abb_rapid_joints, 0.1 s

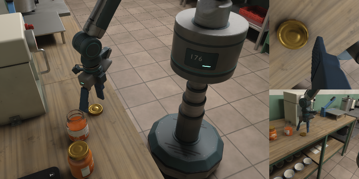R joints 33 59 84 -4 43 -107, 529 -336 49, -12 2 -99, -97 21 12, 80. Torso joints 290. Camera 1130 57 659, -72 -29 -63, -37 93 0
MoveAbsJ [32.8,58.6,84.4,-4.0,43.0,-107.4], vmax, fine, tool0;
g_MoveTo 80.0;
Set_torso [289.8];

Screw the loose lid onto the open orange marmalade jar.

MoveAbsJ [32.7,58.9,84.3,-4.0,42.9,-107.3], vmax, fine, tool0;
